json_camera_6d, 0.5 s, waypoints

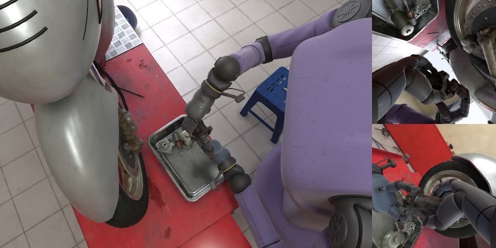R 23 -3 833, -23 44 87, -63 61 -48, 42, tips 16 7 105, 26 64 107, 7 64 107. L 47 34 857, -45 -75 -48, 35 35 -87, 45, tips 19 -9 106, 26 -70 107, 7 -70 107. Camera 1386, -5 -42 -91
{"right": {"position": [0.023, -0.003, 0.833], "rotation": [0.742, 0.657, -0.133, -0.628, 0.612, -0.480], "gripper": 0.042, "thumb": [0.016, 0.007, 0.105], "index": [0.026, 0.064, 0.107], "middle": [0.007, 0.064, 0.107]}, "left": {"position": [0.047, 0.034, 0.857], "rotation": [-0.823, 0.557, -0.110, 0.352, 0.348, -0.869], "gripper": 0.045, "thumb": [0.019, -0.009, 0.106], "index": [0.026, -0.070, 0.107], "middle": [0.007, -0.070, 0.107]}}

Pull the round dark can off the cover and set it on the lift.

{"right": {"position": [0.016, -0.014, 0.825], "rotation": [0.742, 0.657, -0.134, -0.629, 0.612, -0.480], "gripper": 0.027, "thumb": [0.025, 0.052, 0.090], "index": [0.026, 0.033, 0.091], "middle": [0.007, 0.045, 0.100]}, "left": {"position": [0.050, 0.038, 0.859], "rotation": [-0.824, 0.556, -0.108, 0.345, 0.341, -0.874], "gripper": 0.030, "thumb": [0.019, -0.043, 0.097], "index": [0.026, -0.046, 0.100], "middle": [0.007, -0.056, 0.104]}}
